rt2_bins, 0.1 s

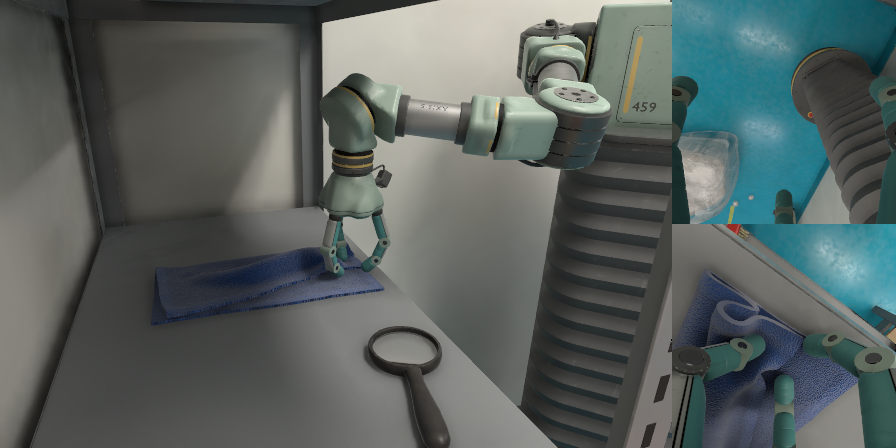R 480 -433 967, -5 -5 -100, 65 75 -7, 37, tips 0 -27 147, 23 14 147, -23 14 146. L 418 142 1151, 0 0 -100, 0 -100 0, 142, tips 0 82 147, 71 -41 147, -71 -41 147. Camera 1093 -154 1275, -84 -42 -34, -44 90 0

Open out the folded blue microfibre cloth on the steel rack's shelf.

0 128 128 128 128 128 128 199 128 132 128 125 126 128 131 127 128 128 128 128 128 128 128 0 128 128 128 128 128 128 128 128 128
